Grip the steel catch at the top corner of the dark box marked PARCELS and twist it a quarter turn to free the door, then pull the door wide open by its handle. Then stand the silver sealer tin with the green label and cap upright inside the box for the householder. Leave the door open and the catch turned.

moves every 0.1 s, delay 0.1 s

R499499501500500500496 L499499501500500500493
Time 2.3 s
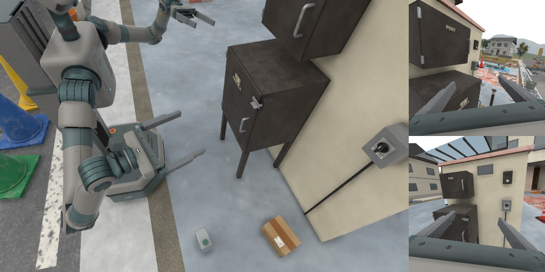C553 R491621347583507555553520418128e391688304 L502621507573507432436473428128e414680594

R501501503498500499500 L500499496501499501500
R504504507496500497493 L501500489503498502488
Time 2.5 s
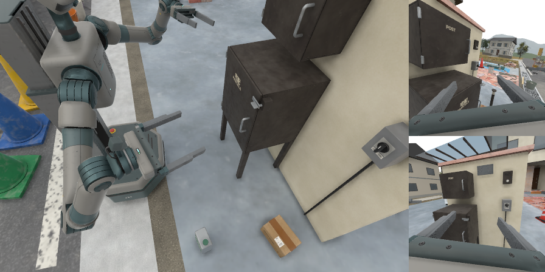C553 R492621347583507555553520418124e391688304 L502621507574507433436473428121e415679594

R509508513492499494500 L503501479505497503500
R513512519489499492492 L505502470508496504484
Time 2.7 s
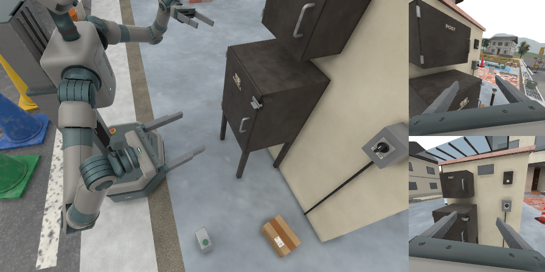C553 R493622348583507555554516417117e391688305 L502621505574510434438474426109e418678593

R518516525486498490500 L508502461510494505500
R521520530484498488491 L509503452513493507484
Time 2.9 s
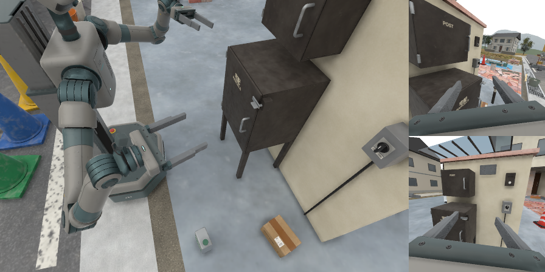C553 R495624352583507555555508417109e392689305 L503621499576515436440476424093e424675590

R523522533482498487500 L510503447514492508500
R524524534481498486491 L510503444515492509487
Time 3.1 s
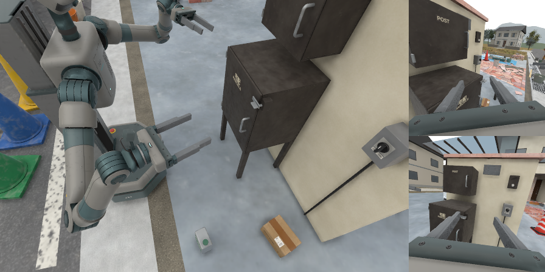C553 R499628357583506556556496417100e393691307 L505622491577523441444479420077e434670584

R525524534480499485500 L510503444515492509500
R525524535480499485492 L509503444515493509493
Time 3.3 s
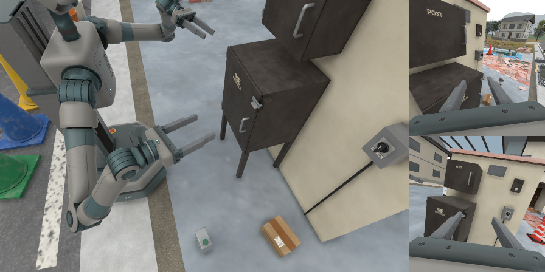C553 R502631360583506556556486418091e394691307 L507623484578529445448482417064e439667580

R525524535480498485500 L509503444515493509500
R525523535480498486491 L509503445515493509500
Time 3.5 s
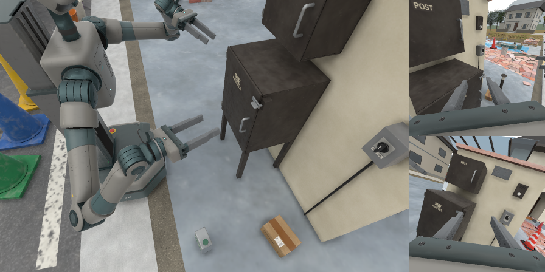C553 R508636367583505556554470422083e397693309 L509623473578539452453487413057e452656566

R525523535480498486500 L508502448515493509500
R525523535480499486491e517502504 L507502452513494509500e530452444
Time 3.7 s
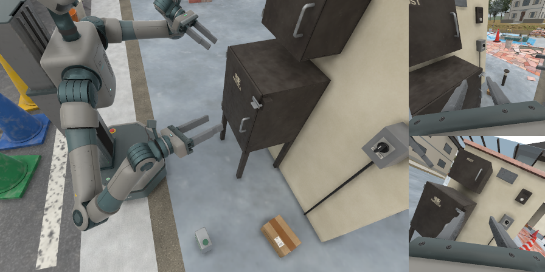C553 R512640372583505556553458426074e399694309 L511624464578547458457492410057e459648556

R525523535480499485500e518502505 L505501460511495507500e522456455
R525523536480499485491 L504501468509496506497e514459468
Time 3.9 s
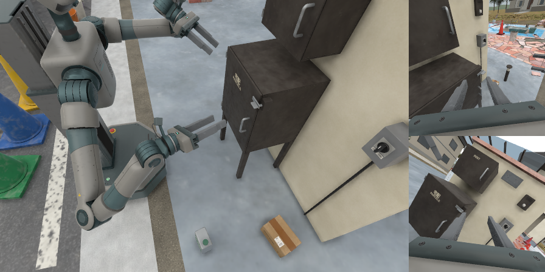C553 R516643378583504556549446432065e402694310 L512624457577553464460496408057e463641548

R525523536480499485500 L502500478506497504497e508469480
R525524536480499486493 L501500488
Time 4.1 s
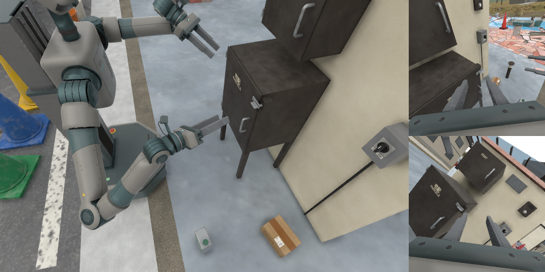C553 R520647383583503556544435438056e405695311 L513625453576556468462499408054e465635544

R525524535480499486500
R525524535480499486496
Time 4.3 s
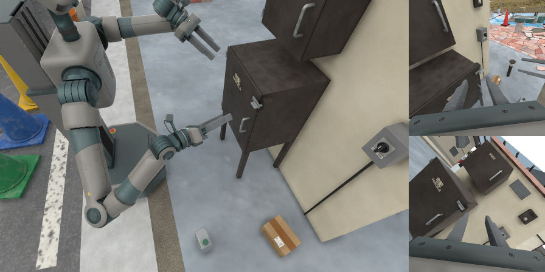C553 R524651389583503556539426446049e409696314 L513625452576557469462500407054e465633543

R525524535480499485500
R525524535480499486500
